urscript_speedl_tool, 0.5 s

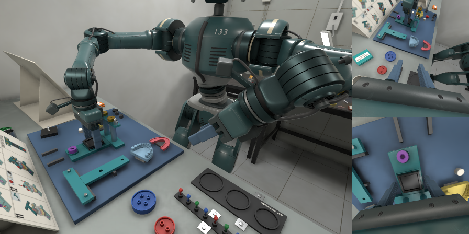R -271 352 501, 0 100 0, -72 0 70, 71. L 61 207 326, -57 71 42, 60 0 80, 41. Base. Camera 1249, 1 46 89, 100 -3 0

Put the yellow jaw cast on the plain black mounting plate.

speedl(in_tool([-0.001, 0.002, -0.049, 0.01, 0.01, 0.03]), a=5) # right
rq_move(83) # right
speedl(in_tool([0.000, 0.000, 0.000, 0.00, 0.00, 0.00]), a=5) # left
rq_move(161) # left
set_base([0.000, 0.000, 0.000])
